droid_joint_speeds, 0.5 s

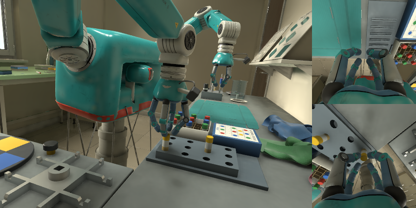R joints 116 71 -108 133 104 -65 -111, 342 -225 86, -1 0 -100, -99 -13 1, 26, tips 0 -19 123, 20 0 124, 0 20 123, -20 0 123. L joints 135 63 -117 116 -53 68 24, 394 193 177, -2 -1 -100, 81 -59 -1, 21, tips 0 17 123, 17 0 123, 0 -17 123, -17 0 123. Torso joints 339. Base. Camera 508 -655 250, -42 88 -22, 89 44 8

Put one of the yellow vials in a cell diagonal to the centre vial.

[-0.05, -0.03, -0.02, 0.02, -0.11, 0.04, 0.05, 1.00, 0.000, 0.015, 0.000, -0.012, 0.000, 0.000, 0.000, -0.014, 0.000, 0.014, 0.000, 0.000, 0.00, 0.00, 0.00, 0.00, 0.00, 0.00, 0.00, 0.83, 0.000, 0.000, 0.000, 0.000, 0.000, 0.000, 0.000, 0.000, 0.000, 0.000, 0.000, 0.000, 0.000, 0.000, 0.000, 0.000]
